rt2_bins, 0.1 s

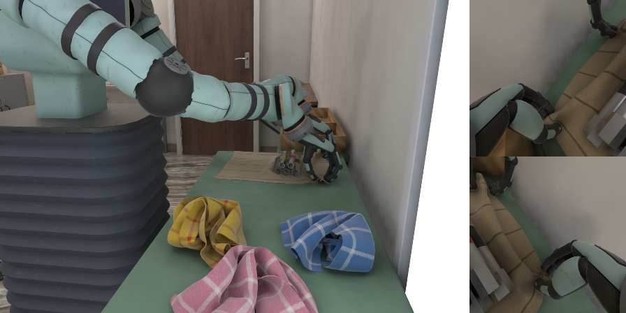R 561 6 12, 2 0 -100, 99 16 2, 17, tips 13 27 103, 17 56 104, 4 58 105. L 572 191 12, 2 0 -100, -98 18 -2, 20, tips 13 -25 103, 18 -56 105, 4 -59 105. Base. Camera 482 -786 297, -14 95 -29, 99 14 -1

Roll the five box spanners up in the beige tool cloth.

0 128 128 128 128 128 128 155 127 127 128 128 128 128 128 129 128 128 128 128 128 128 128 153 128 129 128 128 127 129 128 128 128 128 128 128
